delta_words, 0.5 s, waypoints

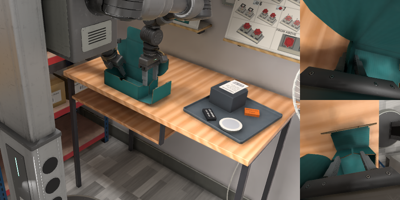R 34 707 1369, 2 100 2, -61 3 -79, 60. L -106 749 1519, 33 86 38, 76 0 -65, 24. Base. Camera 1584, 2 51 86, 100 -5 0

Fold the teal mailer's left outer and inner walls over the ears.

R left 1 down 14 near 3 tipnear 1 open 1 L left 3 away 5 tipleft 1 close 16 B500500500
